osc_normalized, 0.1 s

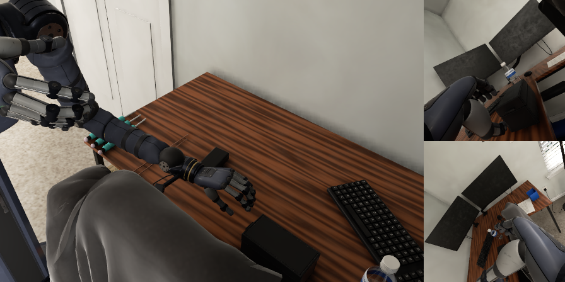R 452 87 600, 22 93 -28, 92 -30 -27, 96, tips 15 -12 123, 21 106 124, 4 106 125, -13 107 122, -28 104 102. L 526 405 97, 73 15 -66, -65 -13 -75, 56, tips 15 -11 124, 21 -82 125, 4 -82 125, -12 -83 122, -27 -85 109. Camera 883 -122 860, -50 58 -65, 74 67 2

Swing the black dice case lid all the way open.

[0.000, 0.000, 0.000, 0.000, 0.000, 0.000, -1.00, 0.000, 0.000, 0.000, 0.000, 0.000, 0.000, 0.000, 0.000, 0.000, 0.000, 0.000, 0.000, 0.000, 0.000, 0.000, 0.055, 0.010, -0.033, 0.000, 0.000, 0.000, -0.17, 0.000, 0.000, 0.000, 0.000, 0.000, 0.000, 0.000, 0.000, 0.000, 0.000, 0.000, 0.000, 0.000, 0.000, 0.000]
